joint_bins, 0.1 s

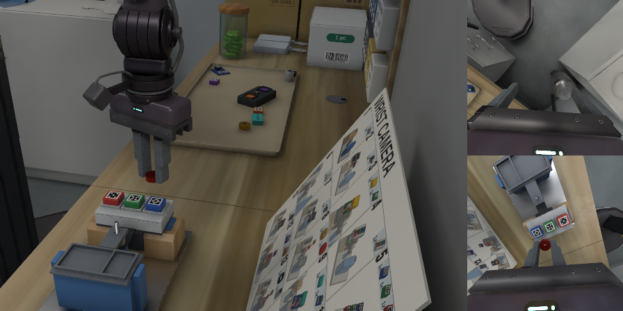R joints 83 130 -109 92 -65 4 22, 78 -651 882, 0 0 -100, -50 87 0, 22. L joints -30 116 12 108 -63 15 121, 410 421 975, 0 0 -100, 0 100 0, 110. Torso joints 769. Base. Camera -131 -1259 1251, 43 77 -47, 88 -48 3

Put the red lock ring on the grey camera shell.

125 127 125 115 131 137 113 31 128 128 128 128 128 128 128 255 128 128 128 128
